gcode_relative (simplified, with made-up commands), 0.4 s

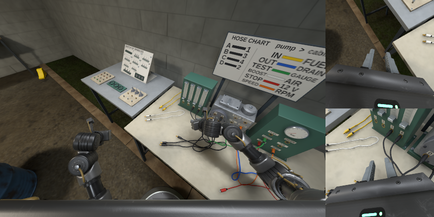R 557 -215 121, 72 11 -69, 23 -97 9, 28. L 452 343 140, 61 18 -77, 18 -98 -8, 31. Base. Head 0 48. Camera 129 0 718, 67 0 -74, 0 -100 0

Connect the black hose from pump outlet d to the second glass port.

T1 G91 G1 X-16.5 Y32.2 Z-17.3 A-1.7 B1.9 C15.9 S31.4
